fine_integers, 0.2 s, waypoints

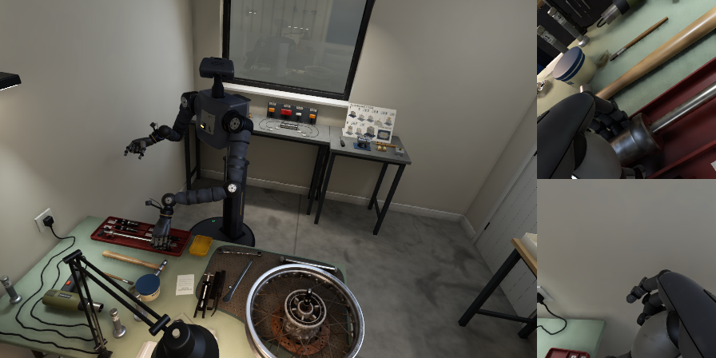R 476 -202 288, 71 41 -57, 50 -87 0, 49, tips 15 3 124, 15 91 125, 6 44 74, -10 40 66, -21 39 59. L 593 244 30, 2 0 -100, -82 -57 -1, 44, tips 15 -16 124, 21 -77 126, 4 -74 124, -13 -78 121, -27 -80 109. Base. Camera 1072 1295 1157, -65 -54 -54, -69 72 11
47592,-20180,28777,-25063,-6706,-13052,4917,1527,303,12432,1522,9059,12529,612,4382,7392,-1006,4005,6576,-2121,3924,5948,59263,24434,2951,-27763,14533,-221,4433,1477,-1612,12444,2081,-7662,12569,434,-7428,12408,-1285,-7835,12142,-2731,-8037,10925,0,0,0

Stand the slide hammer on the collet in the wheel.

47780,-20098,28698,-25136,-6725,-13009,4845,1501,321,12437,1507,8985,12482,614,4412,7288,-1015,4094,6523,-2086,3930,5957,59167,24607,2280,-27820,14555,-12,4941,1484,-1520,12446,2073,-7868,12463,401,-8129,12609,-1284,-7891,12156,-2728,-8020,10927,1,0,-9
